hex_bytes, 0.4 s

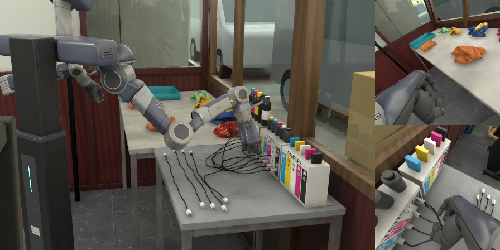R 272 574 1637, 19 86 47, 21 43 -88, 7, tips 18 31 106, 18 63 108, 7 43 74, -10 40 66, -21 39 60. L -437 497 2117, 25 97 -4, -16 0 -99, 7, tips 18 -31 106, 18 -63 108, 7 -44 74, -10 -40 66, -21 -40 59. Base. Camera 692, 0 28 96, 100 0 0

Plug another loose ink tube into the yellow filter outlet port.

48645D8FF88470B2F5EC88008008008008008008008008008008008008008008007FB8007FF800800800ED7800800800800800800800800800800800800800800800800800800
